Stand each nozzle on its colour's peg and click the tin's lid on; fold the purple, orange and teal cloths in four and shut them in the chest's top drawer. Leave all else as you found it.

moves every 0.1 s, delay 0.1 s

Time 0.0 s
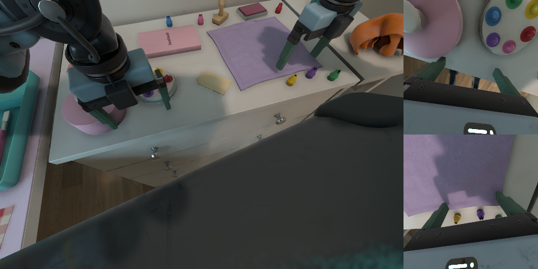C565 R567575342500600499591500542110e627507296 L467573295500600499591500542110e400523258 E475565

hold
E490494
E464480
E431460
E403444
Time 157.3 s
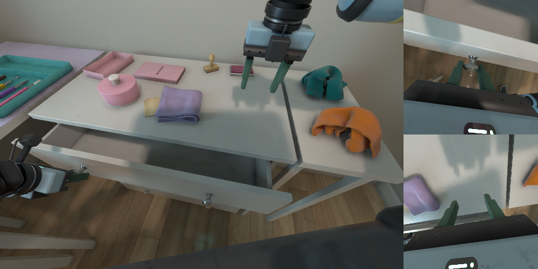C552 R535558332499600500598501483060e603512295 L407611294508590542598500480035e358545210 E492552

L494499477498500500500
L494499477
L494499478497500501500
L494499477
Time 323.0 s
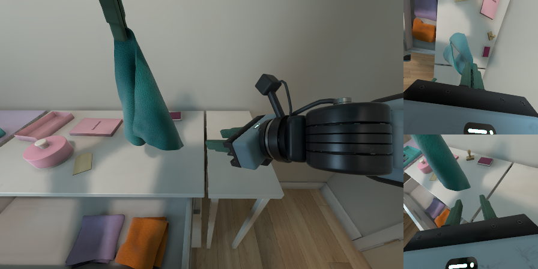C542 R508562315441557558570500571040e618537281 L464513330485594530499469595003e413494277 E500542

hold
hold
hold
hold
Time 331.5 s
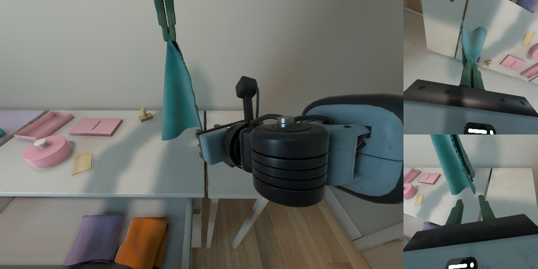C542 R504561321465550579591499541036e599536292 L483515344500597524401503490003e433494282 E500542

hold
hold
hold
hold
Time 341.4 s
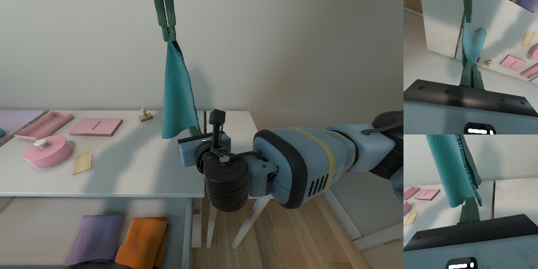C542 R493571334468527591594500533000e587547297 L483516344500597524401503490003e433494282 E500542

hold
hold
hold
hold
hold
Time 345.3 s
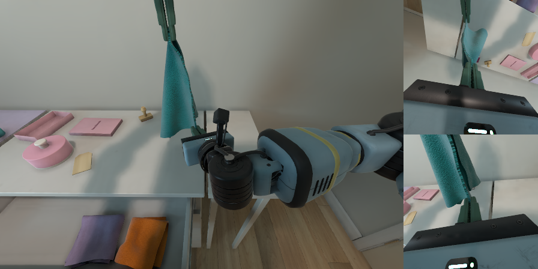C542 R495571335468527591594500533003e589547297 L483515344500597524401503490003e433494282 E500542

hold
hold
hold
hold
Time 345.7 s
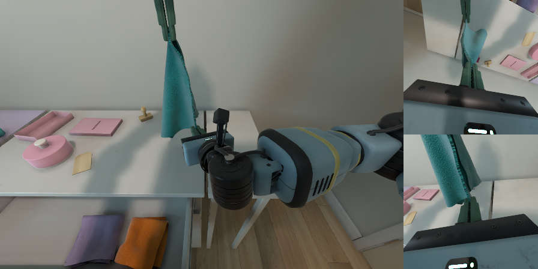C542 R495571335468527591594500533003e589547297 L483515344500597524401503490003e433494282 E500542

hold
hold
hold
hold
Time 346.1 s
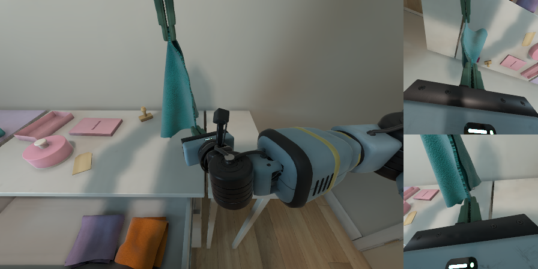C542 R495571335468527591594500533003e589547297 L483515344500597524401503490003e433494282 E500542

hold
hold
hold
hold
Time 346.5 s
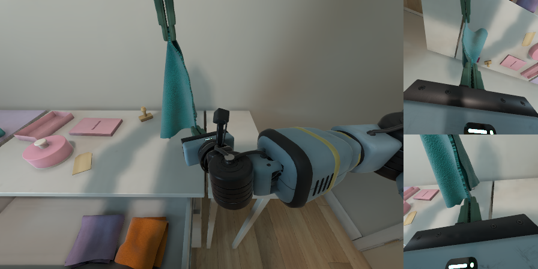C542 R495571335468527591594500533003e589547297 L483515344500597524401503490003e433494282 E500542

hold
hold
R500496499499499498500 L496501499499497499500
R500492498498496496500 L492501497498495497500
R499489497496494494500 L488501496497492495500
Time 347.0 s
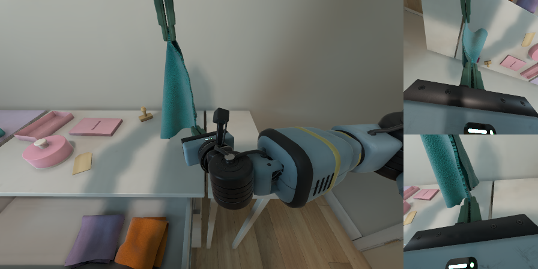C542 R495570335468529590594499534003e590545296 L482516344500597524401504487003e431494282 E500542

R499486497495493492500 L486502494495490495500
R500485497495492491500 L484502494495489495500
R500485497495492491500e509475495 L484502494495489494500
R499485496494491491500e508474495 L485502494495489494500
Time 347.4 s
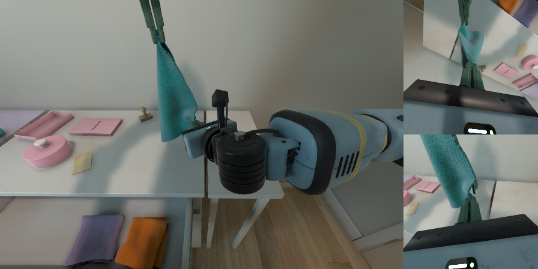C542 R495564334462539584589491545003e593536295 L476516341505598518404510472003e424495281 E500542

R499485496494492491500e506475494 L485502495495490494500
R500485496495492491500e505478494 L485502495495490494500
R500486496495492491500e504479494 L485502495495489494500
R500485496495491491500e504479493 L485502494495489495500
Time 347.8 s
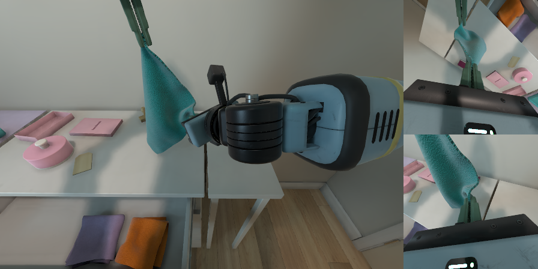C542 R495558332459551575581483556003e595526292 L470518339512599512411516457003e416497280 E500542

R500484496495492491500 L484502494496489495500
R501485496494492491500 L484503495495489494500
R500485496494492491500 L485501495495489494500
R501486497495492492500 L485502495495490495500
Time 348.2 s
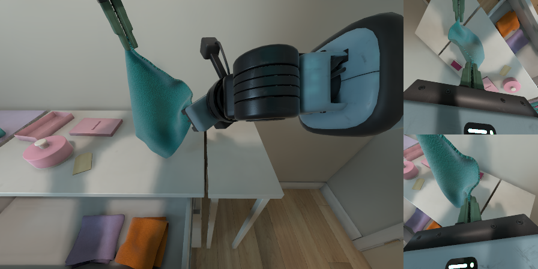C542 R495552331458562566571478567003e596518290 L463519336519598507421519442003e408499279 E500542

R501486496495492491500 L485502495496490495500
R500487496494492491500 L486503495495489494500
R499488496494491491500 L487504494495489494500
R498492497495491491500 L488506494495489494500
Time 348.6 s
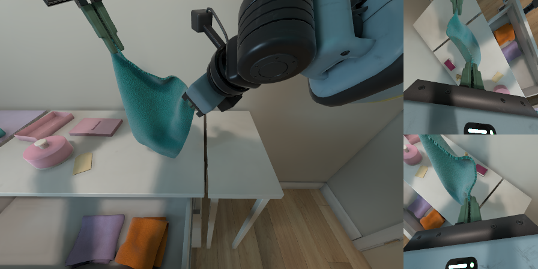C542 R495546329459573555559476577003e594514289 L457520334526597504433521429003e401501276 E500542

R498494497495492491500 L489507495496489494500
R497495498495492491500 L489508495496489494500
R497495498495492491500 L490509494495489494500
R497496498495492491500 L490509494495490495500
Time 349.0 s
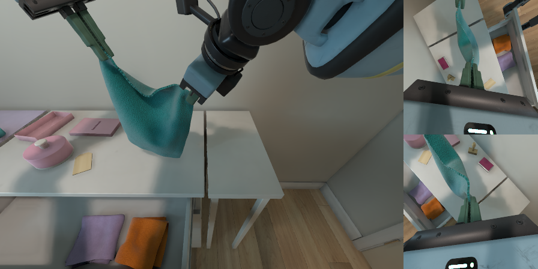C542 R494543328463582544546475585003e589511289 L452523332534594503447521418003e392505273 E500542

R497497498495492491500e486493501 L490509495495490495500e484506490
R498497498495492491500 L490509495495489494500
R498496498495492491500 L490508494495489494500e483512492
R497496498494492492500 L490509494495489494500e482517494
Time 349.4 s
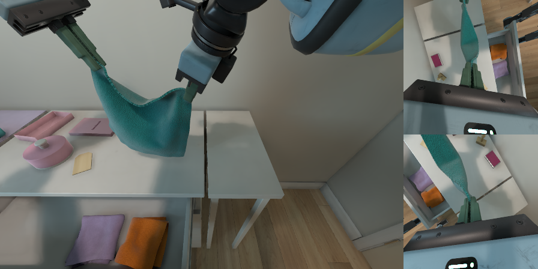C542 R493541327470589534532476592003e582508290 L448527329542591502463519409003e385509269 E500542

R497496498494492492500 L490509495496489494500e483515493
R498496498495492491500 L490509495496489494500
R498496498495492491500 L490509495495490495500
R498495498495492491500 L490508495495490495500
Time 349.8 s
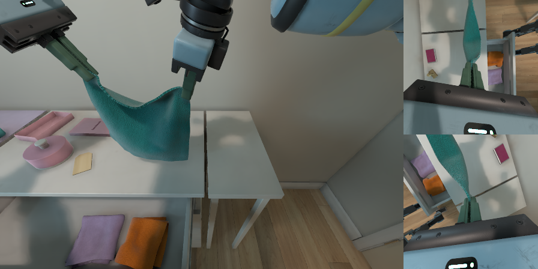C542 R492540326479595523518481597003e574507291 L444531327549587503479515403003e378515265 E500542

R498495498495492491500 L490509495495489494500
R498496498496493492500 L491508495496490495500
R498497498496493493500 L492507496497492496500
R499498499497495495500 L494505497497494497500
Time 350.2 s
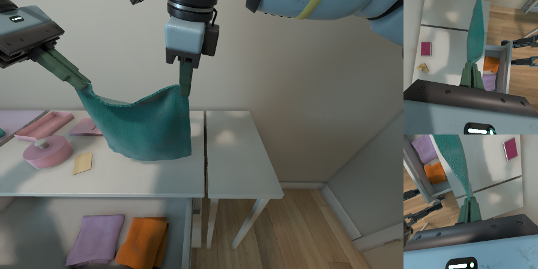C542 R491538325489598514505486599003e566505291 L440534324555583505495509401003e373519261 E500542

R499498500498497497500 L496503498498496497500
R500499500499498498500 L498501499499497499500
hold
L500500500500500500500
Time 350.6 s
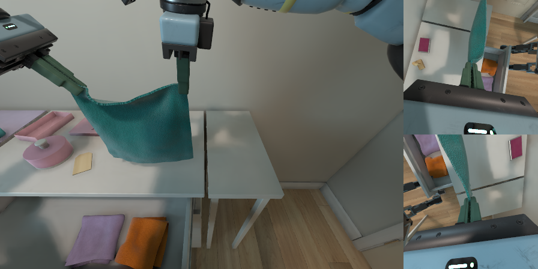C542 R491537325493599511500489599003e563505290 L438536324557582506501507400003e371520259 E500542

hold
hold
hold
hold
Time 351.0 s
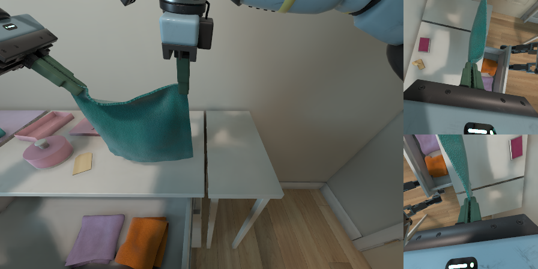C542 R491537325493599511500489599003e563505290 L438536324557582506500507400003e371520259 E500542

hold
hold
hold
hold
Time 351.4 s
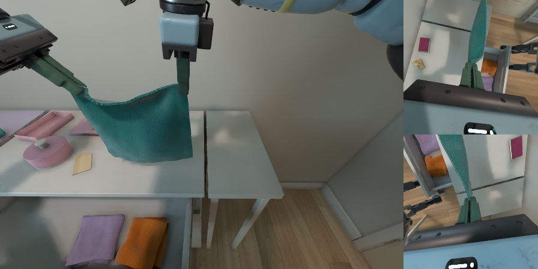C542 R491537325493599511500489599003e564505290 L438536324557582506500507400003e371520259 E500542

hold
hold
hold
hold
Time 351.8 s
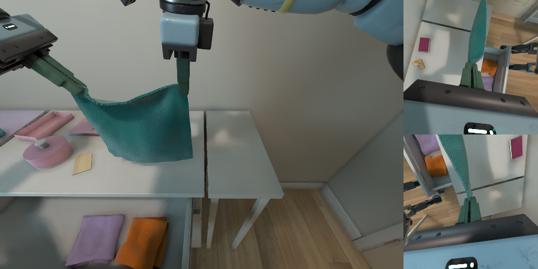C542 R491537325493599511500489599003e564505290 L438536324557582506500507400003e371520259 E500542

hold
hold
hold
hold
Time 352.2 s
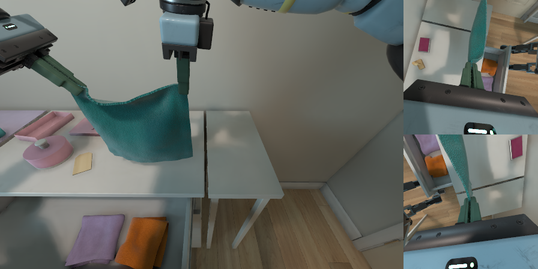C542 R491537325493599511500489599003e564505290 L438536324557582506500507400003e371520259 E500542

hold
hold
hold
hold
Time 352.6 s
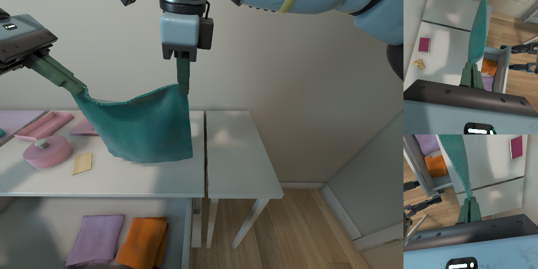C542 R491537325493599511500489599003e564505290 L438536324557582506500507400003e371520259 E500542

hold
R500502495 L500502496
R500505490 L499505490
R500509485499500500500 L497508485501500500500
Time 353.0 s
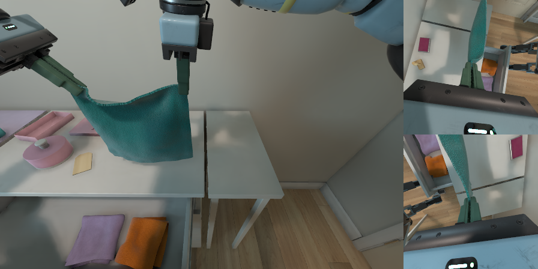C542 R491538323493599511500489599003e565505290 L438536322557582506500507400003e370521258 E500542

R499511482e508500500 L496510482502500500500e488515486
R499511480 L496512480
R499511480 L496512480501500500500
R500514484 L498513484502500500500
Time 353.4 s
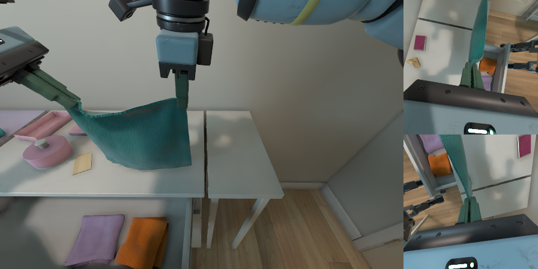C542 R491542316493599511500489599003e568506291 L437541315557582508500509400003e365526251 E500542

R500516490501500500500 L498516490502500500500
R500518498502500500500 L499518499503500500500
R499519506503499500500 L499519506504500500500
R500519513504500500500 L500519512504499500500
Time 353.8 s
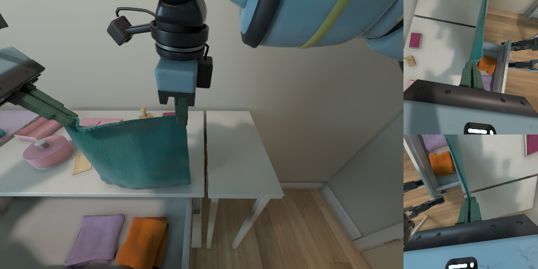C542 R491549313493599513500487599003e570509292 L436548312557581511500513401003e362530247 E500542

R500517517505500500500e501504502 L500517517504499500500
R500515519504500500500 L500515519505500500500
R500514519504500500500 L500515519505500500500
R500515519504500500500 L500515519504500500500
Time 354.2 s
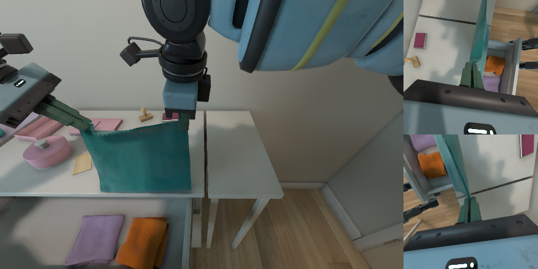C542 R490557320493598519500481598003e570512293 L436555319557580516500520402003e363532250 E500542

R500514519504500500500 L500514519503500500500
R501514520504500500500 L500514520504500500500
R501514520504499500500 L500515519504499500500
R500514519504499500500 L500514519504499500500
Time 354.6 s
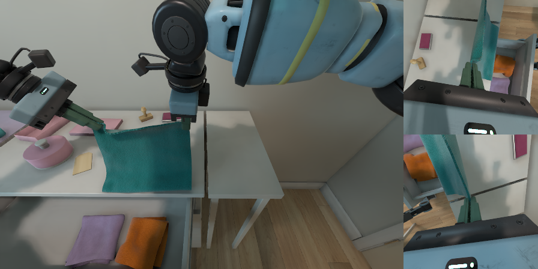C542 R491563328493597524500476597003e569516295 L436562327557579520500525403003e364534253 E500542

R499514519504500500500 L500514519504500500500
R500514519504500500500e496505502 L500514520504500500500e504501509
R500514519503500500500 L500515519503500500500e505501509
R501514519503500500500 L500514519504500500500e505502509
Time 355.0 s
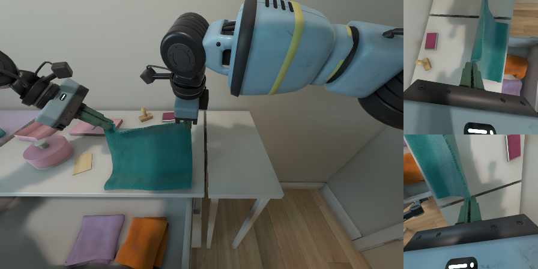C542 R491569336493595529500471596003e568519296 L436568336557578524500529404003e366535257 E500542

R500515519504500500500 L500515519504500500500
R500515519504500500500 L500514519504500500500
R500515519504500500500 L500515518503500500500
R501515519504500500500 L500515519504499500500
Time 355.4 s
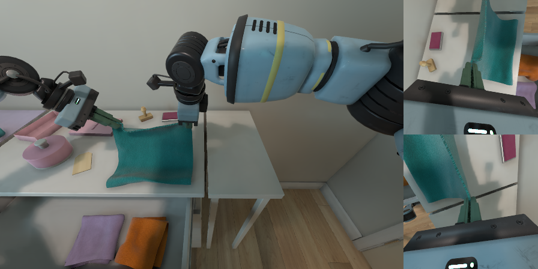C542 R491575345493594533500467594003e566523297 L436574344557577528500534406003e369537261 E500542

R500514519504500500500 L500515519504499500500
R500514519504500500500 L500515519504500500500
R500514519504500500500 L500514519503500500500
R501514519503500500500e494508502 L500514519503500500500
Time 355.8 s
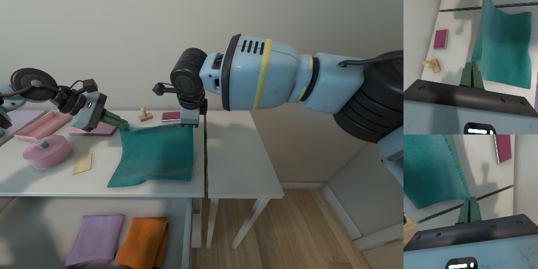C542 R490582353493592538500461592003e564527299 L436580352557575532500539408003e372540266 E500542

R500515520502500500500e491509502 L501514519503500500500
R500514520502500500500e491510502 L500515518
R500515519502500500500e492510502 L500514518502500500500
R500512517503500500500 L500512517
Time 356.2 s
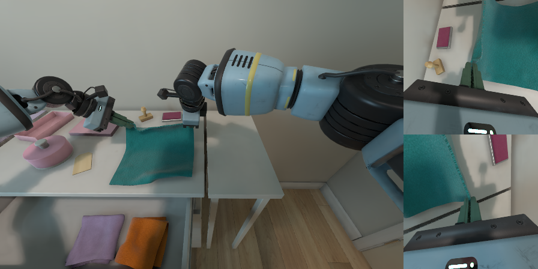C542 R491588361493591541500459591003e560532299 L436587360557574534500542409003e376543271 E500542

R500511514 L500512515502499500500
R500507511 L500508511
R500505508501500500500 L500505508501500500500
R500503504 L500503504
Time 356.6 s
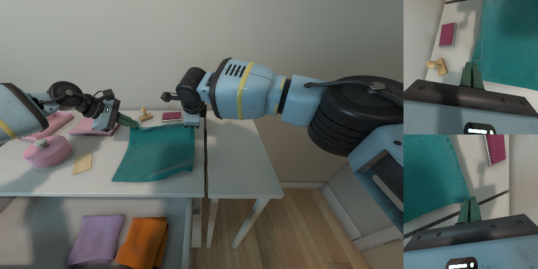C542 R490592367493590543500457590003e558535300 L436591366557574536501544410003e379545274 E500542

hold
hold
hold
hold
hold
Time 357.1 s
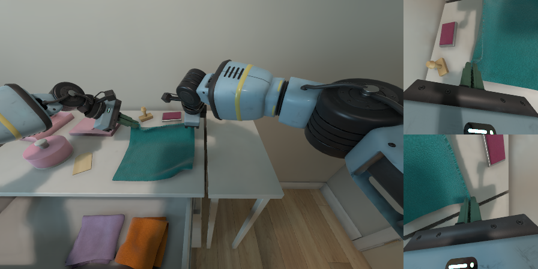C542 R490593368493590543500457590003e558535300 L436591367557574536501544410003e379545275 E500542

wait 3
L500499501
R500499503501500500500 L500499503
R500497506 L500498505501500500500
R500496509501500500500 L500497508
R501496510502501500500 L500495510501500500500
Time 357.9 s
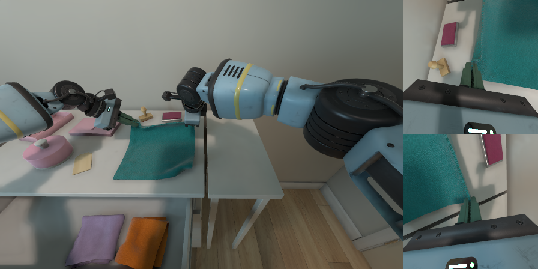C542 R491592370493590544500456590003e556535300 L436590369557573537501544410003e380545276 E500542

R501495511 L501495511501500501500
R500494511502500500500 L500494510502500501500
R500492509 L500493509
R500491508 L499492508
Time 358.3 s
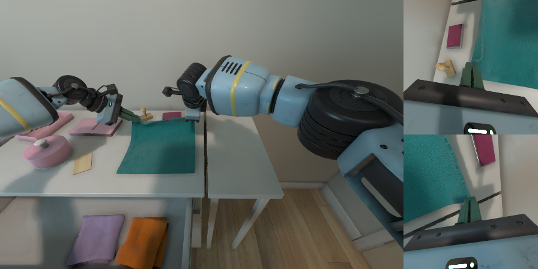C542 R491589374493589546500454589003e554535299 L436588373557573538500546411003e383545279 E500542

R500490508501500500500 L500491507501500500500
R500490507 L501490507
R501490506501500500500 L500490506
R500492505501500500500 L500491505501500500500
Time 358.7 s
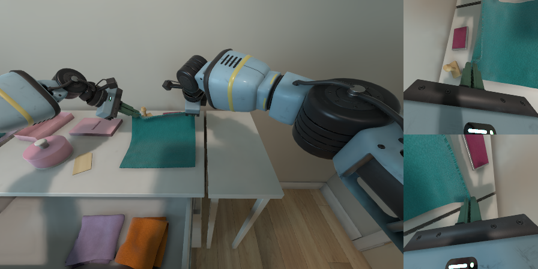C542 R491585377493588546500453589003e551534299 L436584376557573538500546411003e386543281 E500542

R500494504501500500500 L500494504
R500496503 L500496503
hold
R500499500 L500499501
